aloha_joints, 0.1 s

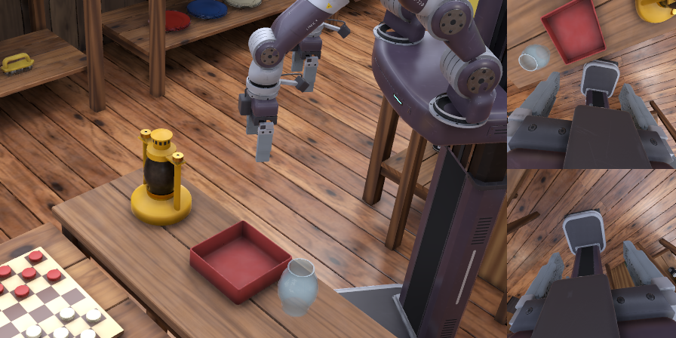R joints -15 8 23 124 0 24 15, 327 -113 1103, 0 0 -100, 0 -100 0, 94. L joints -2 36 9 90 0 45 2, 504 180 1111, 0 0 -100, 0 -100 0, 94. Torso joints 861. Base. Camera 837 1450 1983, -20 -79 -58, -98 20 8
[-0.029, 0.623, 0.158, 1.573, 0.000, 0.788, 0.029, 1.00, -0.262, 0.146, 0.406, 2.168, -0.001, 0.423, 0.263, 1.00, 0.861, 0.000, 0.000, 0.000]

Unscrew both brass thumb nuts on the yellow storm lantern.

[-0.034, 0.627, 0.156, 1.568, -0.002, 0.792, 0.035, 1.00, -0.254, 0.148, 0.406, 2.166, 0.004, 0.423, 0.249, 1.00, 0.861, 0.020, -0.025, 0.046]
